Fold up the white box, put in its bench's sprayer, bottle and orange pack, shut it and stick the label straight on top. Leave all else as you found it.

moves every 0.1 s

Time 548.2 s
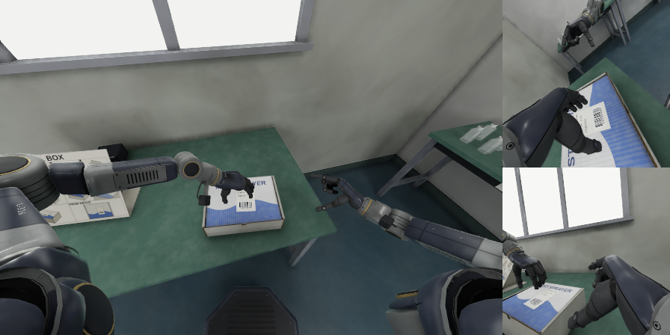C548 R559623334415548521489445583072t515488623i515606624m506544574r490540566l479539560e628565250 L487634334506600502404507473085t515503625i521401626m504403626r487403622l473404606e394561295 E500548

L471488499501496498500t500513498m500487500l499489495
L471489497501495497500i500496499r500493499
L471490496501494497500
L471491495501494497500t500501500e481502469
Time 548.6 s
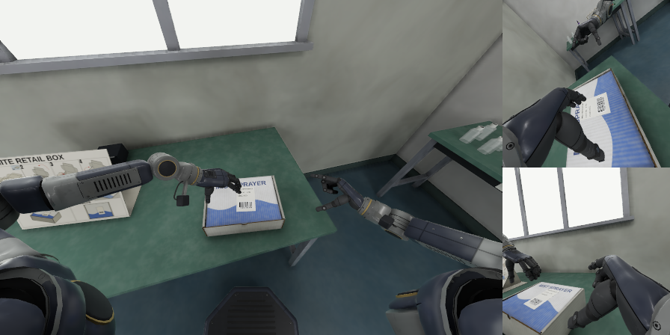C548 R559623334415548521489445583072t515488623i515606624m506544574r490540566l479539560e628565250 L474629334510599504407511466096t515512623i521395624m504394626r487394621l472396602e384560282 E500548

L471490496501494497500i500499500e483503468
L472490496501494497500e485503468
L476492496501495497500e490503474
L481494497501496498500
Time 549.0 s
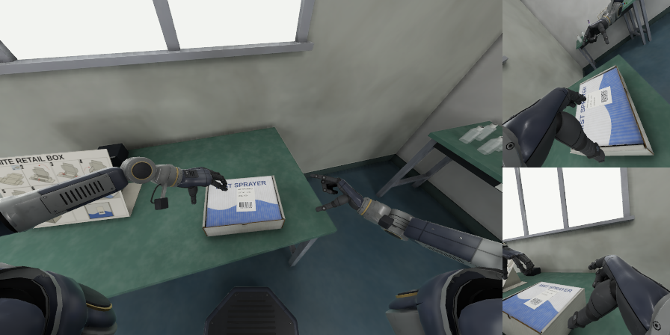C548 R559623334415548521489445583072t515488623i515606624m506544574r490540566l479539560e628565250 L463625333515599507411516458096t515512623i521395625m504394626r487394621l472396602e378562268 E500548

L488496498500497499500
L493498498
L497499499500500499500
hold
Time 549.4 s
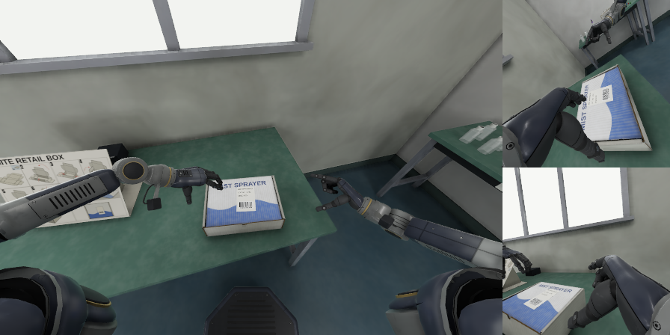C548 R559623334415548521489445583072t515488623i515606624m506544574r490540566l479539560e628565250 L460624332516598508412518457096t515512623i521395625m504394626r487394621l472396602e376563264 E500548

hold
hold
hold
hold
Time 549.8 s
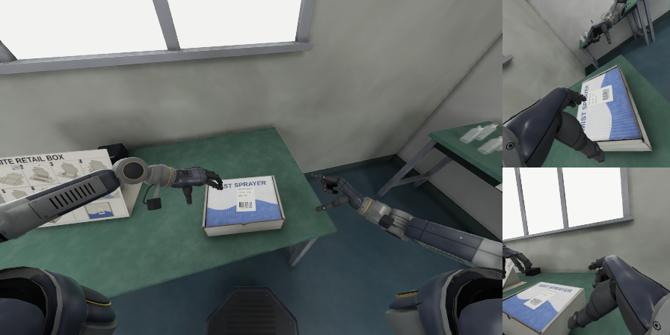C548 R559623334415548521489445583072t515488623i515606624m506544574r490540566l479539560e628565250 L461624332516598508412518457096t515512623i521395625m504394626r487394621l472396602e376563264 E500548

hold
hold
hold
hold
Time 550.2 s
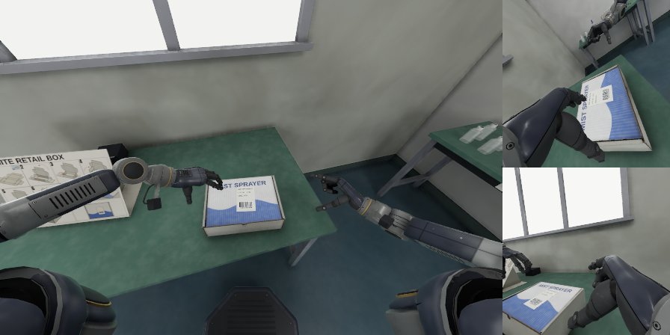C548 R559623334415548521489445583072t515488623i515606624m506544574r490540566l479539560e628565250 L461624332516598508412518457096t515512623i521395625m504394626r487394621l472396602e376563264 E500548

done
